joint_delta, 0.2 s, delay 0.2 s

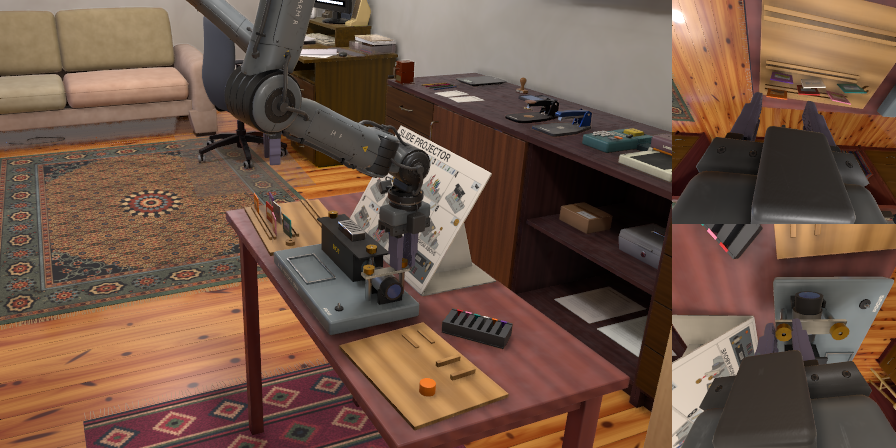R joints -24 -2 -7 90 13 -67 83, 251 -200 111, 0 0 -100, -100 -1 0, 24. L joints 8 62 -56 94 -45 -30 82, 268 399 171, 0 0 -100, -27 -96 0, 59. Torso joints 728. Base. Camera -540 -1175 718, 50 77 -39, 84 -54 1

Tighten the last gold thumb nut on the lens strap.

R515606433505318497321511 B500500500
